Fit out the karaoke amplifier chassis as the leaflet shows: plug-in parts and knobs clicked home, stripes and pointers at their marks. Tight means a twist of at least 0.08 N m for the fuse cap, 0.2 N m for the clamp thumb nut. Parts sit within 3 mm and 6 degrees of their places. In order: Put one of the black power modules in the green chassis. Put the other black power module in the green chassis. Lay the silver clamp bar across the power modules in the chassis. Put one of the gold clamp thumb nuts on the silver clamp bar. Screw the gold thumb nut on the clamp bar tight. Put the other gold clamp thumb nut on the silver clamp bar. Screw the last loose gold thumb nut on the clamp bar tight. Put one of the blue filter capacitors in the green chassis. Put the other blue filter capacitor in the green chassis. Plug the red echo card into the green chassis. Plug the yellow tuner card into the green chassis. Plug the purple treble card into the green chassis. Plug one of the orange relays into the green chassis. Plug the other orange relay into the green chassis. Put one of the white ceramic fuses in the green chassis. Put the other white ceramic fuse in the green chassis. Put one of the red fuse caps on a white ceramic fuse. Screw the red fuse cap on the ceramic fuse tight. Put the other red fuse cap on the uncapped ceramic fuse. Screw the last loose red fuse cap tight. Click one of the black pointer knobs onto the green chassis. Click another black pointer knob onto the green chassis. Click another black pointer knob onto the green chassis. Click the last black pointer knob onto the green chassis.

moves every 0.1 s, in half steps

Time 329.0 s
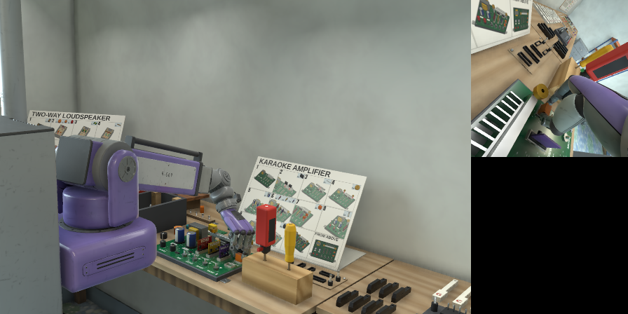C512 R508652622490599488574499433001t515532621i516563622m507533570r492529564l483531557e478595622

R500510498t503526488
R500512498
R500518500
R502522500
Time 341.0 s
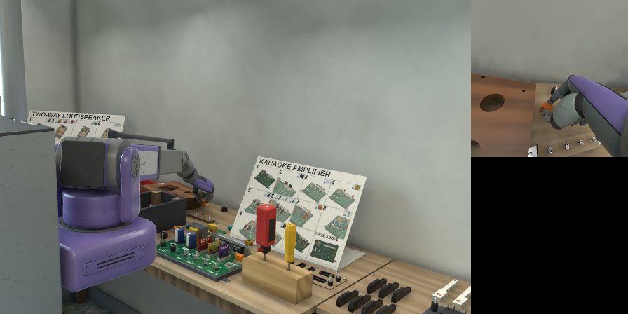C512 R473649752491594532596500529000t516541622i515566623m506535582r492528567l483530558e449598700

R510476486500498500500m500499496r500500497l500501499
R525484473500496500500
R544492456500494500500m501499496r500501498
R558498442500492500500m501499496r500501498
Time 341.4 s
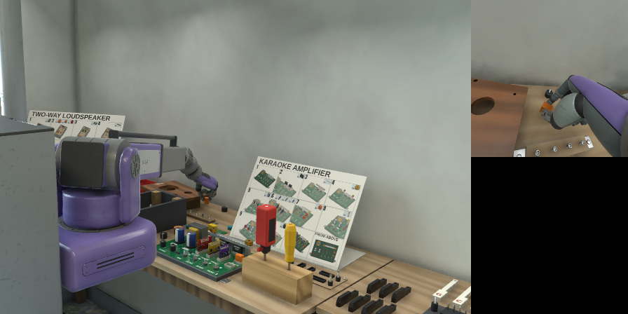C512 R478646747490594532595500531000t516541622i515566623m506535580r492528565l483531556e454595695

R560504436500492500500
R550514448500492500500t500513495m500499496r500501498
R529526469
R512528486m500499496
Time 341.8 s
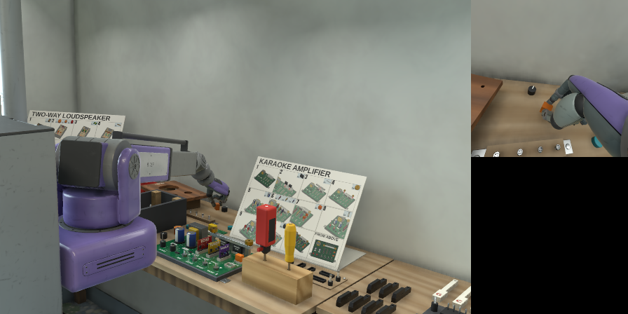C512 R487649737488594531593500536000t515541622i515566623m507534577r492529564l483531556e463598684

R502518496
Rt502513494m500499496
R500500498
Rm500499496
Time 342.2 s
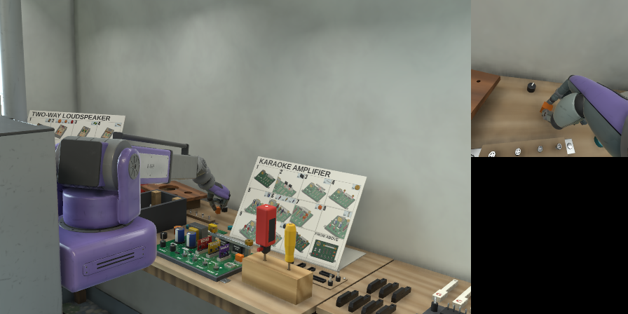C512 R487652737488594531593500536000t515542622i515566623m507534574r492529564l483531556e463600684

hold
hold
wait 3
R500504496
R500510496
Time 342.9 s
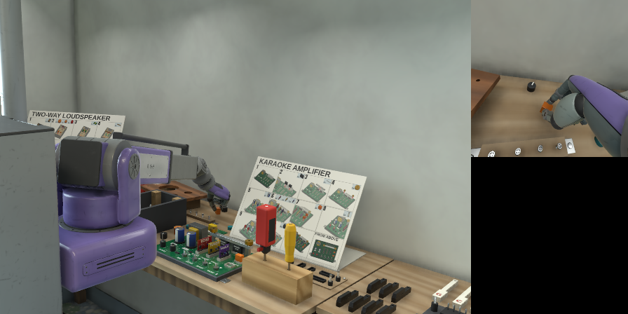C512 R487653737488594531593500536000t515542621i515567623m507533571r492529564l483531556e463601684

R500512498
R500508498
R500506498
R500506498
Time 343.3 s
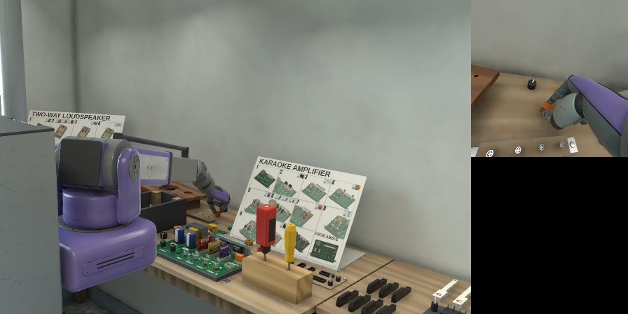C512 R487655737488594531593500536000t515542621i515567623m507533571r492529564l483531556e463603684

hold
hold
hold
R500498498
R500500498
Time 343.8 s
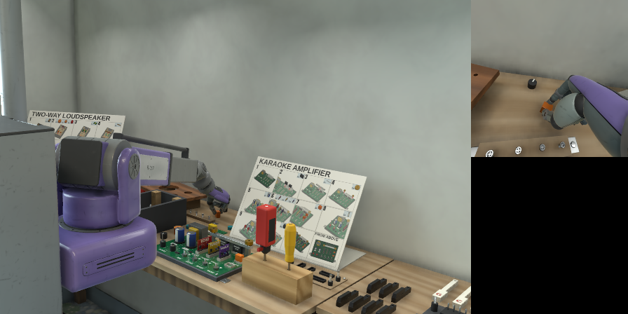C512 R487656737488594531593500536000t515542621i515567623m507533571r492529564l483531556e463604684

hold
hold
Rt501509496i501490498
Rt500503499i500497500r500500499
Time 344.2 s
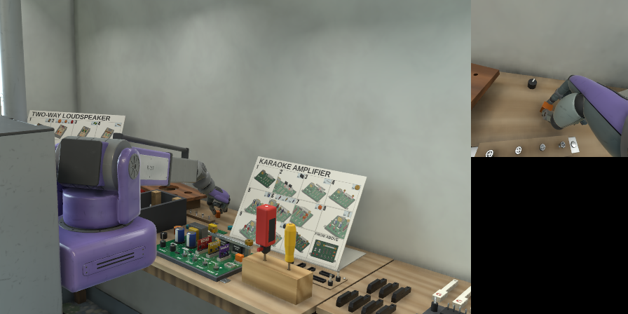C512 R487656737488594531593500536000t515541621i515567623m507533571r492529564l483531556e463604684

Rt500499500i500501500r500500501
Rr499500500
Rt500499500i500501500r500500499
Rr500500499
Rt500497500i500503500
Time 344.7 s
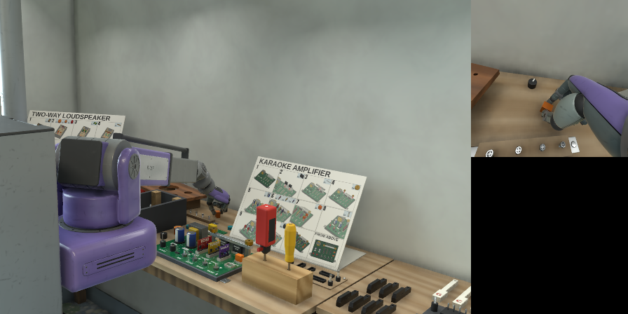C512 R487656737488594531593500536000t515540622i515569623m507533570r492529564l483531556e463604684

hold
Rm500500501r500500501
Rt500494500m500502505r500500505l499501504
Rt500491500m500501510r499501510l500500506
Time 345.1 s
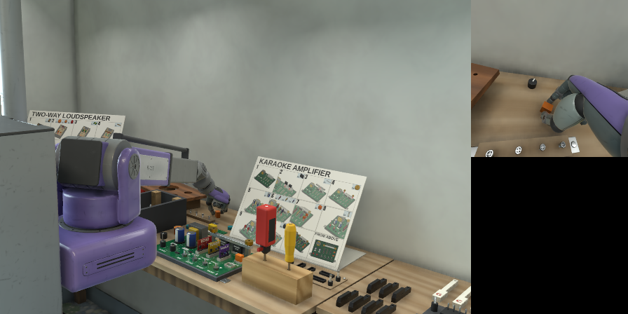C512 R487656737488594531593500536003t515535622i515571623m507534573r492529567l482532559e463604684

R500496498m500500509l500500510
Ri500499500m499502509r499502508l500501507
Ri500498500m499502507l500501506
R500494498i500497500m499502506l500501502
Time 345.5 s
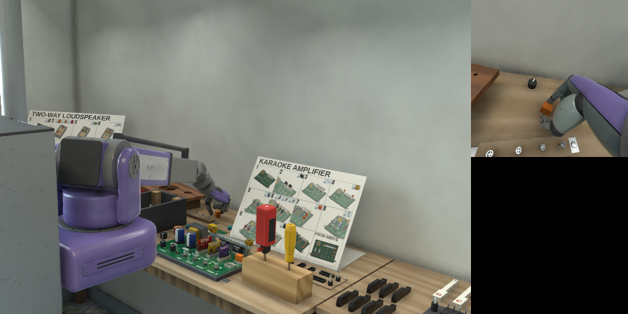C512 R487656737488594531593500536009t515529622i515571623m506535583r491531577l482532567e463604684

Ri500497500m500501503l500500504
R500490496i500497500l500500502
R500474496
R502454498500496500500l500500502
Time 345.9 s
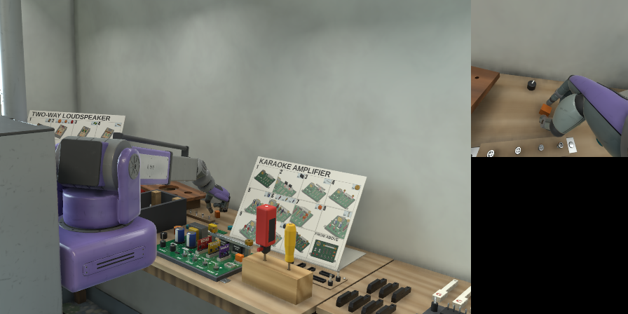C512 R487653737488594531593500536008t515528622i515567623m506536586r491531578l482532569e463602684

R504436502500482500500
R510428506500468500500
R523432519500454500500
R535446531500446502500
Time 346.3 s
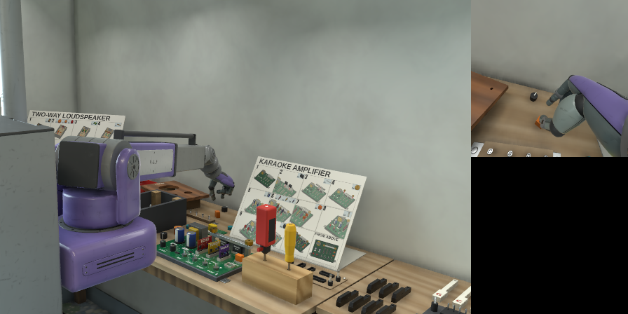C512 R489642739483594528585500553008t515528622i515567623m506536586r491531578l482532570e470591683

R545462540502444502500
R545476540504450500500
R531488527502470500500
R514494510502488500500
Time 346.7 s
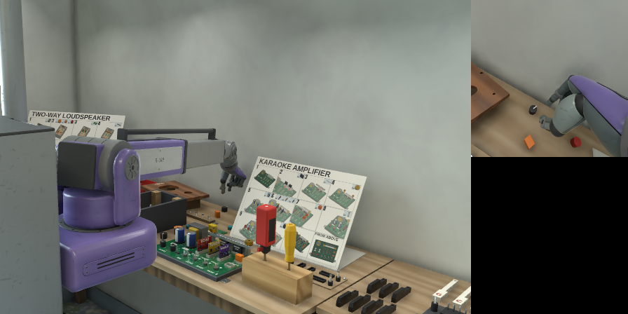C512 R497637746474594521563500578008t515528622i515567623m506536586r491531578l482532570e486587688

hold
hold
hold
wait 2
R500500498
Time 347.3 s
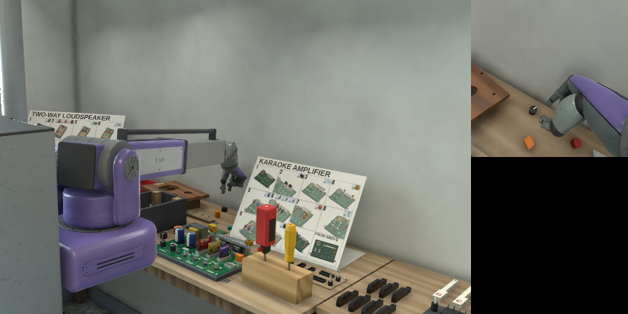C512 R497637746474594522563499578008t515528622i515567623m506536586r491531578l482532570e486587688

hold
hold
hold
R494494492494490494500t501498500i500502500
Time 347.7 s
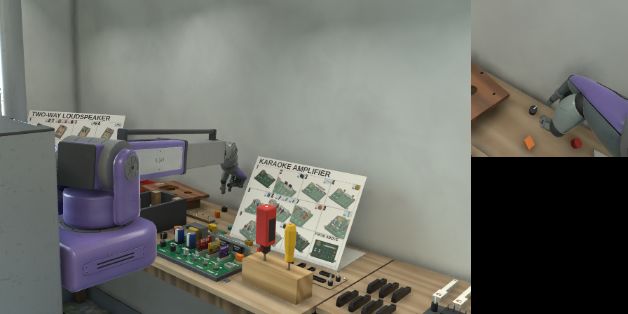C512 R497637747474594522563499578008t515528622i515567623m506536586r491531578l482532570e486587688

R490492488489478486500t501496500i500504500
R485492485485466475500t500497500
R479496481483458469500t500498500
R475500479483452465500
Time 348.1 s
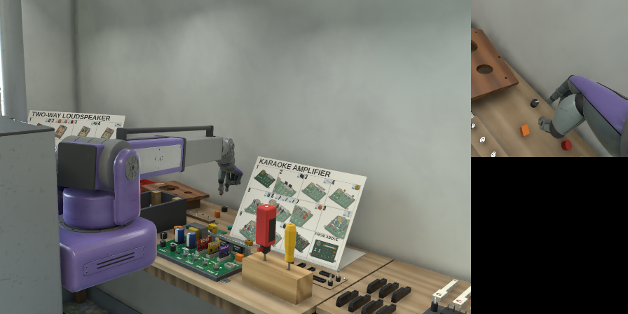C512 R494637743488599506541499591013t515525622i515570623m506536587r491531578l482532570e484584689

R473502477485450461500
R477506477489450462500
R477510477493450460500
R481516479495452462500
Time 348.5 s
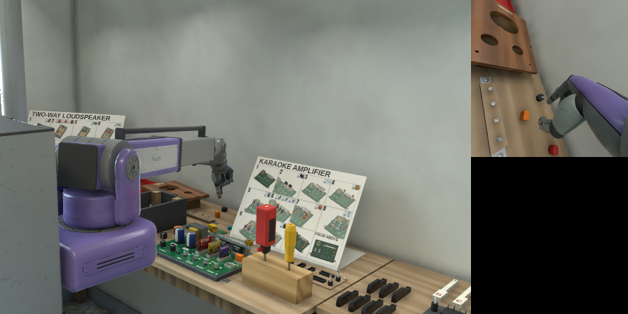C512 R490639739515599500507499600014t515525622i515570623m506536587r491531578l482532570e478585687

R483520483499458464500
R490526490501470474500
R496528494501482486500
R500522496
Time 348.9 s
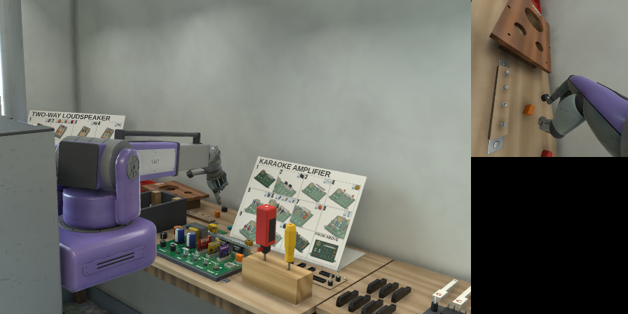C512 R489643737530595503489500599014t515525622i515570623m506536587r491531578l482532570e473590684

R500512498
R500502498
hold
hold
hold
R500498498
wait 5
R500496498
hold
hold
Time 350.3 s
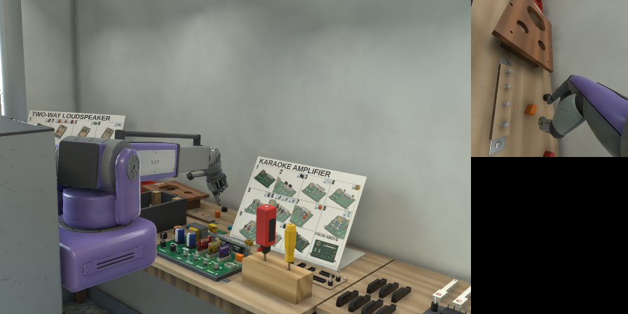C512 R489645737530595503488500599014t515525622i515570623m506536587r491531578l482532570e473592685

R500496498
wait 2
R498512498502480500500
R498526500502464500500
R500532500500466500500
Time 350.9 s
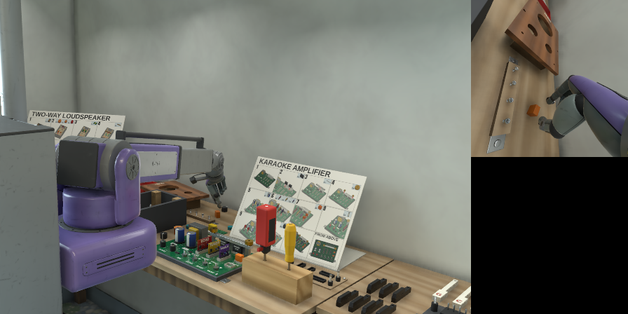C512 R489649738530595508473500596014t515525622i515570623m506536587r491531578l482532570e476594684

R500528500500478500500
R498528498
R498526498
R500520498
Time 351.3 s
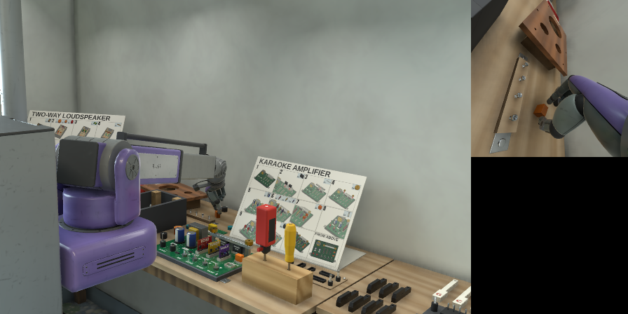C512 R488655738529595510467500594014t515525622i515570623m506536587r491531578l482532570e478600684

R500514498
hold
hold
R500498498
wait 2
Rt500503500i500499500
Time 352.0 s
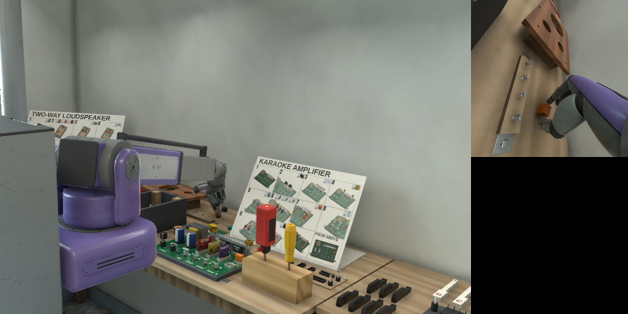C512 R488656738529595510467500594014t515525622i515570623m506536587r491531578l482532570e479602685

Rt500505500i500497500
hold
Rt500504500i500497500
Rt500504500i500497500
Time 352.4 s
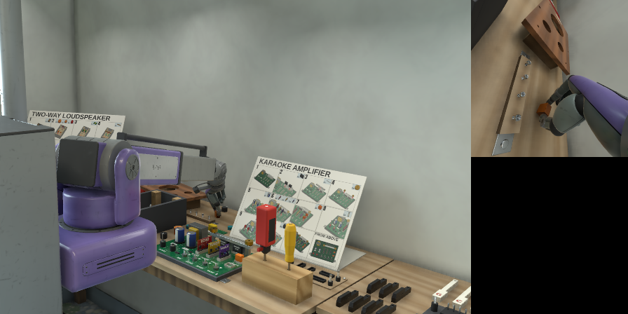C512 R488656738529595510467500594007t515530622i515568623m506536587r491531578l482532570e479602685

Ri500496499
Rt499504500i500495499
Rt500502499i500497499l500501500
Rt501509497i501491499m500499497r500499497l501500498
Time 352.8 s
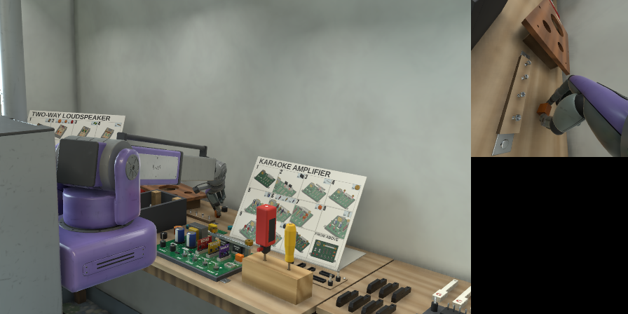C512 R488656738529595510467500594005t515531622i515565622m506536586r491531578l482532570e478602685

Rt502515494i502485497m500498496r500499496l502499496
R500496496t502516494i502484496m500498496r500499496l502499496
R500492496t502516494i503483496m500498496r500499496l502499496
R500480496500504500500m500498496r500499496l501499496
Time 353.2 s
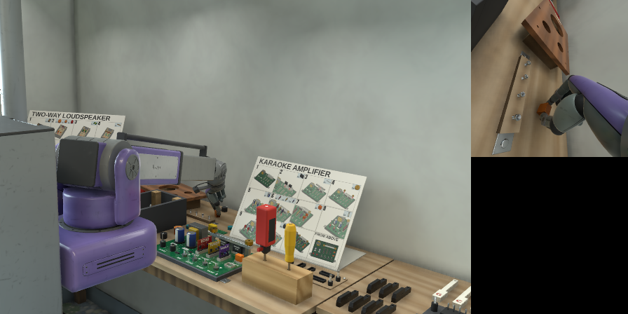C512 R488656738529595510467500594001t515533621i516564623m506534581r491530574l483531565e478601684

R500460494500514500500m500499496r500499496l501499496
R501440480500530500500m500499496r500499496l501500496
R504424456500546500500t502517494m501499496r500499496
R507426428500558500500m501499496r500499496l500500498
